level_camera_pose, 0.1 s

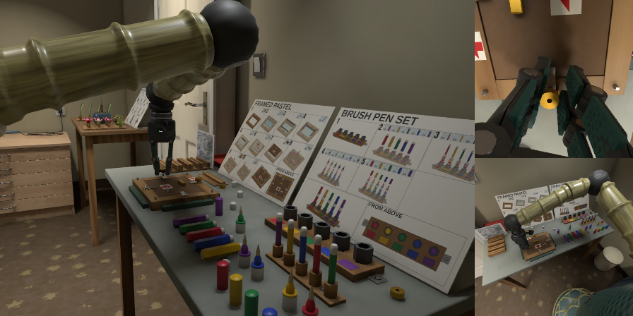R -227 264 1088, 0 100 0, -99 0 -14, 19. Camera 1124, 0 21 98, 100 -2 0
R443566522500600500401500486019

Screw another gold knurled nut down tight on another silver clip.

R444567522500600500402500481000
